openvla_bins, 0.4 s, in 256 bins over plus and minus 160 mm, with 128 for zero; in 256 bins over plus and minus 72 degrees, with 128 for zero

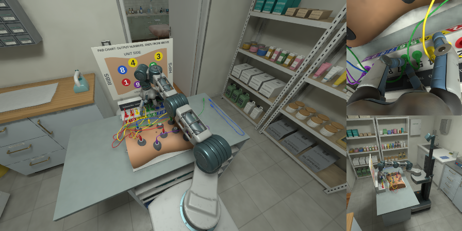R -150 -72 887, 8 62 78, -73 -50 47, 6, tips 0 -12 157, 97 0 156, 0 13 158, -97 0 156. Base. Camera 1567, 0 -70 -71

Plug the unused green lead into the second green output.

128 129 129 128 128 128 0 128 128 127 128 128 128 128 128 128 128 128 128 128 128 128
